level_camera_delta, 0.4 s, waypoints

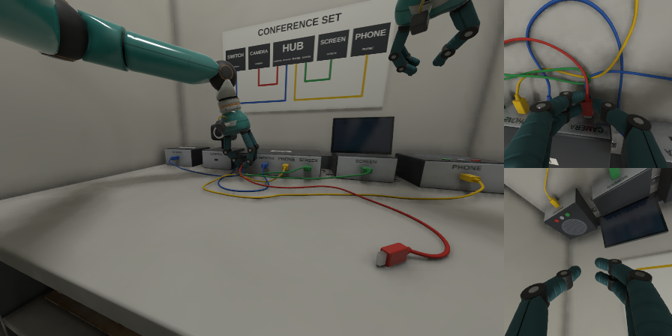R 349 -140 375, 58 63 53, -67 0 74, 20, tips 0 -19 145, 12 18 147, -12 18 147. L -26 89 491, 21 97 8, -89 16 43, 9, tips 0 14 144, 12 -11 145, -12 -14 146. Base. Head 38 12. Camera 981, 0 21 98, 100 0 0

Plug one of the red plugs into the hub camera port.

R500501500500500500501t500500499i500500499m500500499 L503499510501500500491t500483492i500512495m500514495 B500500500
